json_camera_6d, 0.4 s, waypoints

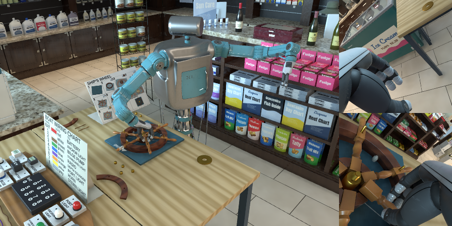R -132 150 1724, 8 90 44, 97 -18 19, 11, tips 16 32 124, 22 58 125, 3 58 126. L 704 -178 1854, 3 88 47, 37 -44 82, 30, tips 15 -24 124, 21 -69 125, 4 -70 125. Base. Camera 991, -3 -88 -47
{"right": {"position": [-0.132, 0.150, 1.724], "rotation": [-0.249, -0.406, 0.879, 0.965, -0.177, 0.191], "gripper": 0.011, "thumb": [0.016, 0.032, 0.124], "index": [0.022, 0.058, 0.125], "middle": [0.003, 0.058, 0.126]}, "left": {"position": [0.704, -0.178, 1.854], "rotation": [-0.927, -0.149, 0.344, 0.374, -0.443, 0.815], "gripper": 0.030, "thumb": [0.015, -0.024, 0.124], "index": [0.021, -0.069, 0.125], "middle": [0.004, -0.070, 0.125]}, "base": [0.000, 0.000, 0.000]}

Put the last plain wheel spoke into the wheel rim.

{"right": {"position": [-0.133, 0.157, 1.728], "rotation": [-0.259, -0.384, 0.886, 0.961, -0.192, 0.198], "gripper": 0.000, "thumb": [0.017, 0.041, 0.121], "index": [0.021, 0.052, 0.124], "middle": [0.004, 0.054, 0.124]}, "left": {"position": [0.704, -0.178, 1.854], "rotation": [-0.927, -0.149, 0.344, 0.374, -0.443, 0.815], "gripper": 0.031, "thumb": [0.015, -0.024, 0.124], "index": [0.021, -0.069, 0.125], "middle": [0.004, -0.069, 0.125]}, "base": [0.000, 0.000, 0.000]}
